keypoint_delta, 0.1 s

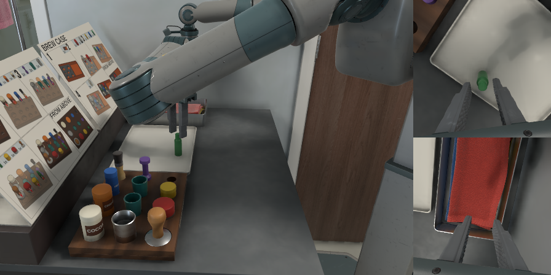R -62 428 1314, 0 100 0, 3 0 100, 39. L -84 479 975, 0 100 0, -69 0 72, 39. Base. Camera 571, 1 46 89, 100 -1 0

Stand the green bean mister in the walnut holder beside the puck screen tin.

R500500500 L500507500 B500500500
